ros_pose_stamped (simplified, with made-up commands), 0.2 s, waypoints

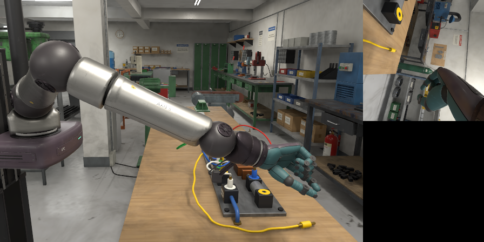R 801 -243 173, 73 -45 -52, 58 81 10, 4, tips 15 33 123, 16 60 124, 6 44 73, -10 40 65, -21 39 59. Base. Camera 540 -810 450, -4 97 -22, 100 4 1
pose: {position: {x: 0.8006, y: -0.2431, z: 0.1735}, orientation: {x: 0.290, y: 0.822, z: -0.105, w: 0.478}}
gripper: {position: 0.0040}
thumb: {thumb_x: 0.0153, thumb_y: 0.0329, thumb_z: 0.1229}
index: {index_x: 0.0159, index_y: 0.0601, index_z: 0.1242}
middle: {middle_x: 0.0063, middle_y: 0.0437, middle_z: 0.0733}
ring: {ring_x: -0.0098, ring_y: 0.0401, ring_z: 0.0654}
little: {little_x: -0.0213, little_y: 0.0390, little_z: 0.0585}
base: {forward: 0.0000, left: 0.0000, turn_left: 0.000}

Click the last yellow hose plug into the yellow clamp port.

pose: {position: {x: 0.8037, y: -0.2294, z: 0.1758}, orientation: {x: 0.367, y: 0.823, z: -0.126, w: 0.414}}
gripper: {position: 0.0005}
thumb: {thumb_x: 0.0160, thumb_y: 0.0341, thumb_z: 0.1234}
index: {index_x: 0.0160, index_y: 0.0588, index_z: 0.1241}
middle: {middle_x: 0.0063, middle_y: 0.0436, middle_z: 0.0725}
ring: {ring_x: -0.0099, ring_y: 0.0403, ring_z: 0.0642}
little: {little_x: -0.0208, little_y: 0.0389, little_z: 0.0579}
base: {forward: 0.0000, left: 0.0003, turn_left: 0.000}
